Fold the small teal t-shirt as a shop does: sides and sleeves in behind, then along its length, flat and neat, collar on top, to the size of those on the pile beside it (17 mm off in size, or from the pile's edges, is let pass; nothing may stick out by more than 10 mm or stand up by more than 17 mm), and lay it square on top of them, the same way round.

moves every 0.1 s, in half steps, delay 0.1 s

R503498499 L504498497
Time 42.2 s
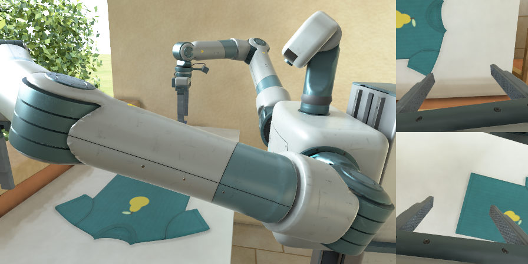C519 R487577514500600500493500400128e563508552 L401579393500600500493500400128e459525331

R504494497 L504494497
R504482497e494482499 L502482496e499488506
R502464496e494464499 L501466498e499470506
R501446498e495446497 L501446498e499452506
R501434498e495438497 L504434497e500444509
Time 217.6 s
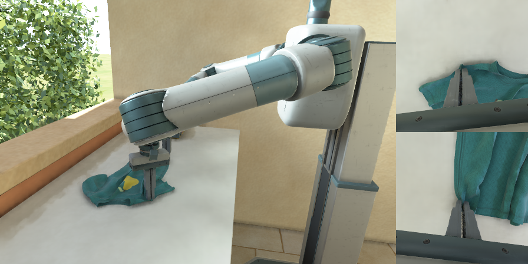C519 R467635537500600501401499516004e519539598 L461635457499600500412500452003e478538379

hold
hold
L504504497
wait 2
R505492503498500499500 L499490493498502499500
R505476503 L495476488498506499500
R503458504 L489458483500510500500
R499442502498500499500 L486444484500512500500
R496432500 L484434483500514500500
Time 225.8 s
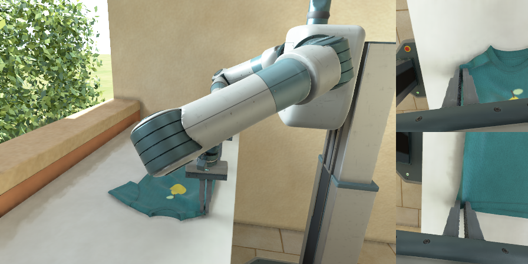C519 R525633528500600500401500517025e536547610 L510633438500600500400500508020e489543359

hold
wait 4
R503496499 L503496499
R505486498 L505486498
R510472498 L509472496500502500500
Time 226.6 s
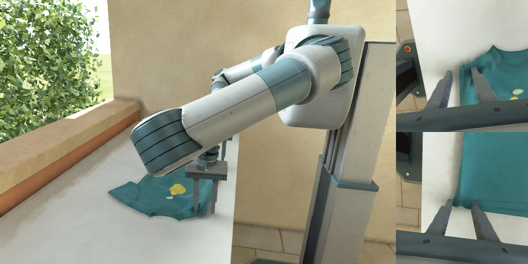C519 R525633528500600500401500517044e536547610 L510633438500600500400500508043e489543359

R510456498 L511458497
R508446497 L508448497499504502500
R499438497 L500440500500504500500
R487434500 L487434500500506500500e487448500
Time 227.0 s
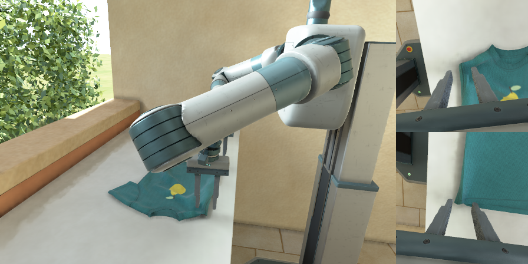C519 R526627528500600499401500517044e535544611 L511628437500600500400500509043e488540358

R473432500 L471432503e484436496
R460434499 L463432506500506500500e484434501
R455440499 L455440508e488446501
R451448499 L452446509500506500500e491452500
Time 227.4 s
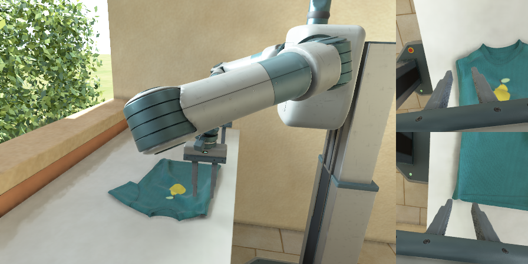C519 R522617528500600499401500517044e533538611 L507617438499600500401499512043e486531358

R449456498 L450456510e492458503
R447464497 L451464513500506500500
R449472498 L453472512
R456480497e482476491 L458480512
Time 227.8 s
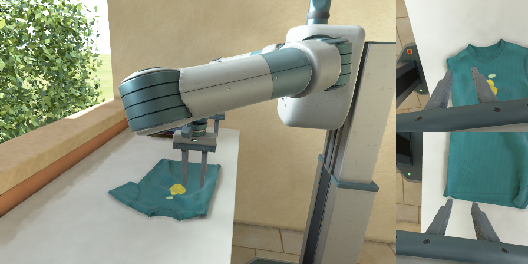C519 R514609527500600500401500517044e530531610 L499609439500600500401500515043e484524358

R470486498 L471486508500502500500
hold
hold
R500498500
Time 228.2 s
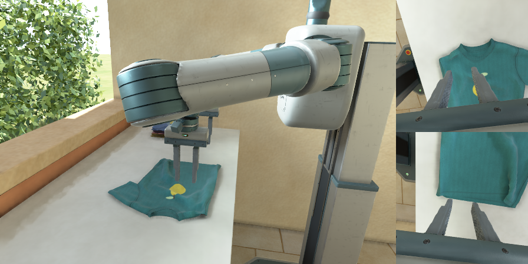C519 R508607527501600500401501517044e527528609 L493607441500600500401500516043e483521359

hold
hold
hold
R508510497502500501494 L507512495500500500494
R515524497 L513524489
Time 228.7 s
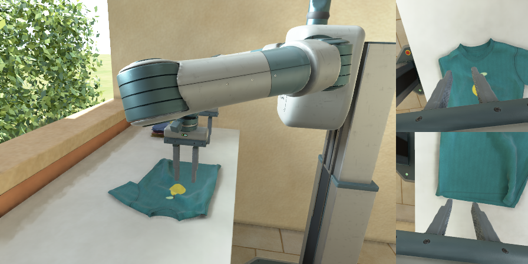C519 R508607527500600500401500517043e527528609 L493607441500600500401500517041e483521359

R522538493 L520538483
R526548493 L522546480
R526554493 L523554478
R525560495 L523558478
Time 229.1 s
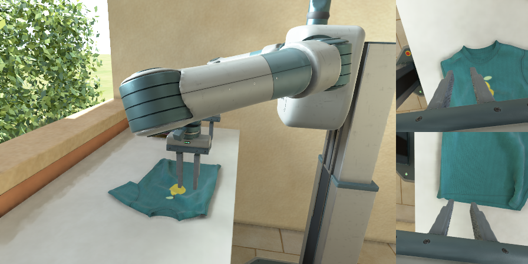C519 R511613526500600500401500517038e527532608 L496613438500600500401500517037e485525357

R520562497 L520562479
R517564498 L516564481
R514562498 L513562484
R513560498 L511560488
